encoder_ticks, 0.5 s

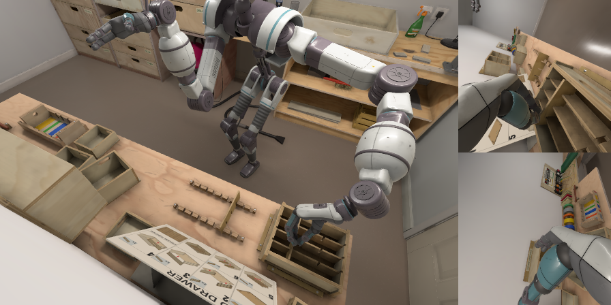R joints 70 -21 -4 132 -11 -91 96, 731 -37 538, 72 69 8, 67 -67 -32, 119, tips 21 -14 152, 30 130 154, 6 130 155. L joints 77 92 -64 77 144 -50 -123, 643 764 121, 55 18 -82, -32 95 -1, 0, tips 21 -50 153, 30 -66 155, 6 -66 154. Torso joints 419. Base. Camera 982 757 849, -46 -44 -77, -71 70 3
2848,1804,1998,3546,1927,1008,3135,119,21,-14,152,30,130,154,6,130,155,2928,3096,1321,2924,3686,1479,654,0,21,-50,153,30,-66,155,6,-66,154,419,0,0,2048

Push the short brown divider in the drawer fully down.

2848,1804,1997,3545,1926,1008,3136,119,21,-14,152,30,130,154,6,130,155,2911,3084,1310,2914,3700,1499,630,0,22,-53,152,30,-61,154,6,-65,154,419,0,0,2048
